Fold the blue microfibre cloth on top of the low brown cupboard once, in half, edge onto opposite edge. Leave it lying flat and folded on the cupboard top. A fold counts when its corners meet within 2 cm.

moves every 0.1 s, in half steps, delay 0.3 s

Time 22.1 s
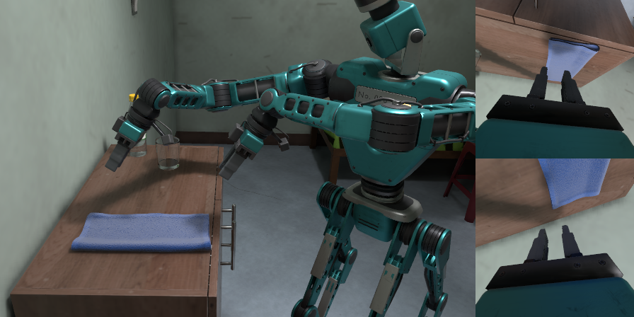C524 R422617498448585488497484401030e486590566 L493617491445584497504500400030e573565438

hold
hold
hold
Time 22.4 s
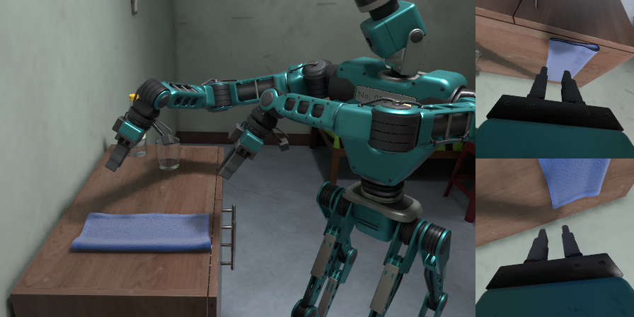C524 R422617498448585488497484401030e486590566 L493617491445584497504500400030e573566438

done
